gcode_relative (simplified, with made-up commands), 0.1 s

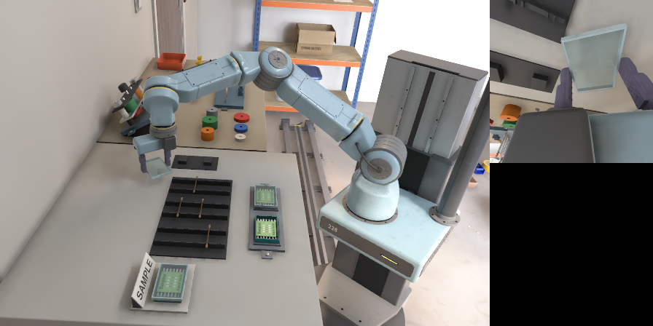R 503 -423 40, 0 0 -100, 96 -26 0, 56. Camera 1060 328 639, -64 -54 -54, -67 74 5

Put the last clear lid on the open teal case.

G91 G1 X-2.1 Y21.8 Z5.1 A0.0 B0.0 C-1.7 S53.3
